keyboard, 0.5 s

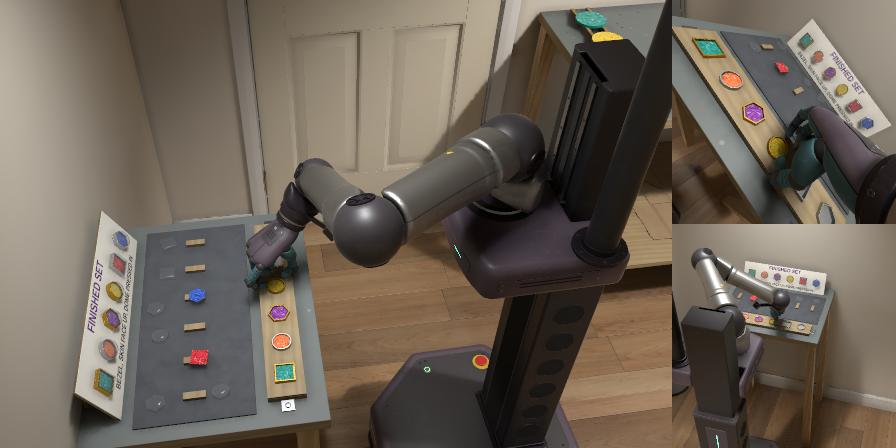R -133 1055 911, 0 100 0, -84 0 -55, 20, tips 16 22 107, 17 71 108, 6 43 68, -10 41 61, -22 40 55. Base. Camera 1917, -1 70 71, 100 1 0

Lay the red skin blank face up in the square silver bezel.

> a44 r16 s59 e12 x1 thumb 1 1 0 middle 0 0 3 ring 0 0 2 little 1 -1 2
